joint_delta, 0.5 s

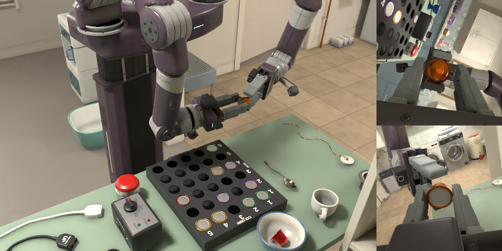R joints -4 61 62 69 -72 -96 -1, 353 44 181, 26 96 5, 95 -25 -16, 36. L joints 23 65 33 96 -96 -78 -93, 359 78 182, 24 -96 -17, 22 -12 97, 43. Torso joints 858. Base. Camera 933 -636 722, -62 53 -57, 65 76 0

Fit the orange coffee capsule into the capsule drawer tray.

R549491507509453519490497 L505500499499495501502501 B500500500
